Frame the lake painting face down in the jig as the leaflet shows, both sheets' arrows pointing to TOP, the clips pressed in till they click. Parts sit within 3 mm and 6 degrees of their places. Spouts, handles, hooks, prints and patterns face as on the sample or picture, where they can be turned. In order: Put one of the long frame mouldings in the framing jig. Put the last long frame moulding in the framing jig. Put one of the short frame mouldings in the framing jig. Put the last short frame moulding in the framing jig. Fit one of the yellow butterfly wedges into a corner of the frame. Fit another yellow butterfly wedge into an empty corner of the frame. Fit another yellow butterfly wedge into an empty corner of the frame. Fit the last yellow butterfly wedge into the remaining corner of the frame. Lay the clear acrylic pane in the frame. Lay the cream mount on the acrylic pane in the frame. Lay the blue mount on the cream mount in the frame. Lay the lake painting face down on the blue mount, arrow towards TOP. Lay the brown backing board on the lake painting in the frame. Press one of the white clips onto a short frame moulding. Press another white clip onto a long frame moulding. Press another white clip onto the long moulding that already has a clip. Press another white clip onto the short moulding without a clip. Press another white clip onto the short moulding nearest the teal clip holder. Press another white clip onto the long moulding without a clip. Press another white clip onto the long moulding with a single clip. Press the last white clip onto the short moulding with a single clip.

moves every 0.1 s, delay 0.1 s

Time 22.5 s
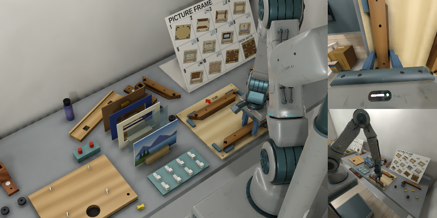C547 R577802509500600501440499580043e573658484

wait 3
R499489500500499500500
R496478502500497500500
R485469509500490500500
R473469517500481500500
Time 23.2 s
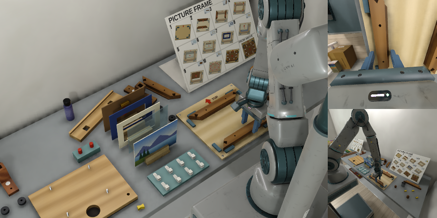C547 R576796509500600501438499578043e570653479

R463473524500474500500
R460480525500471500500
R459487526500470500500e487502500
R459492527500470500500e489506506
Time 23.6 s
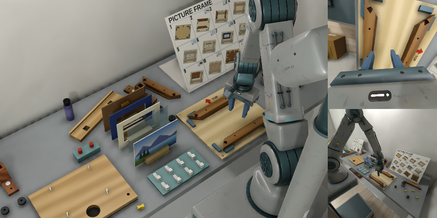C547 R561786518500600501414499552043e563651474

R459495527500471500500e489509509
R458496527500471500500e488511510
R458497526500471500500e489513512
R459497527500470500500
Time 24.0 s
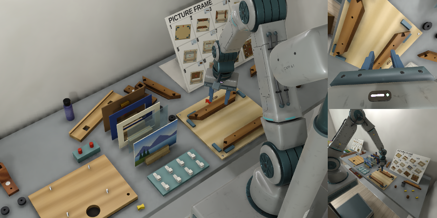C547 R544784529500600500401500513043e558655478

R459497526500470500500
R459496527500470500500
R458496527501471500500
R459497527501471500500
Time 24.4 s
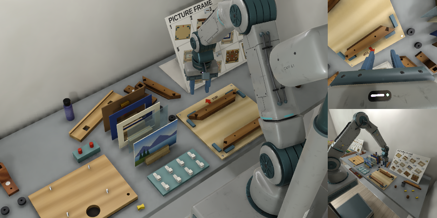C547 R528782540500600500404500472043e554661484

R458498526500471500500
R459499526500471501500
R460506525500472501500
R463513524500474500500
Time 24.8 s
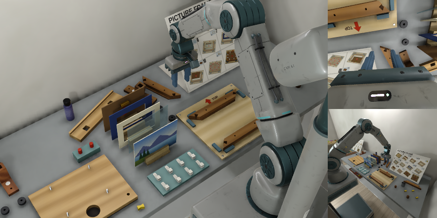C547 R511782550500600500423500437043e549672491

R471519518500479500500
R481519512501486500500
R492512506
hold
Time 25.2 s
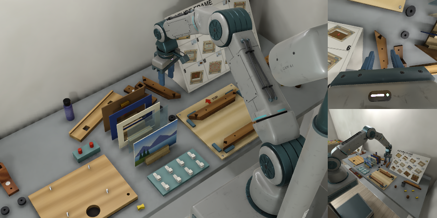C547 R501789556500600500442500419043e544682496

R500500500500500501500
hold
hold
hold
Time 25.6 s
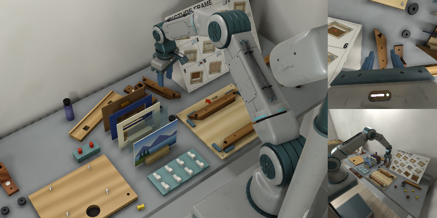C547 R501789557500600500442500418043e545682496

R492505508
R485510515
R484518515
R489520510
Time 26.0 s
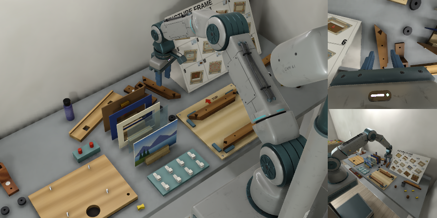C547 R497792560500600500442500419043e541690498

R495514505
R498506503
hold
hold
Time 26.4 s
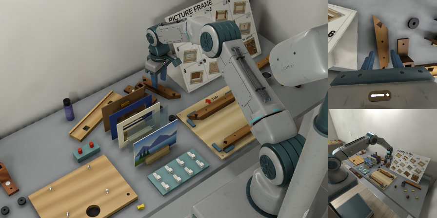C547 R495797562500600500442500419043e540694499

R500500500
R500501500
R500508500
R500515499
R500519499
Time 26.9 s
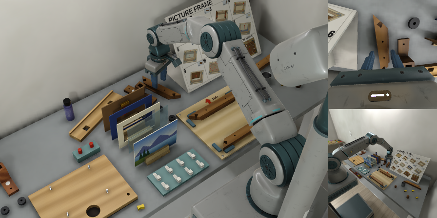C547 R495798562500600500442500419043e540696500

R499517499
R499511500
hold
hold
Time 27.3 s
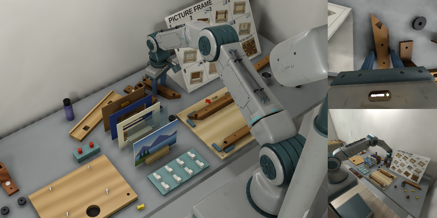C547 R495804562500600500442500419043e539699501

hold
R500500500500500499460
R500500500500500499460
R500500500500500500461
